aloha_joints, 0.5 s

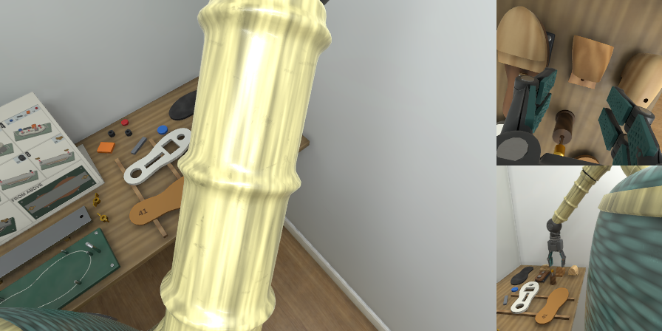R joints 137 9 17 101 -29 -42 74, 764 -155 89, 1 -1 -100, -71 -70 0, 66. Torso joints 605. Base. Camera 178 -310 755, 53 12 -84, 12 -99 -7
[2.392, 0.158, 0.289, 1.757, -0.503, -0.729, 1.288, 0.59, 0.605, 0.000, 0.000, 0.000]

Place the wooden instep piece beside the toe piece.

[2.383, 0.187, 0.301, 1.755, -0.492, -0.763, 1.266, 0.59, 0.605, 0.000, 0.000, -0.001]
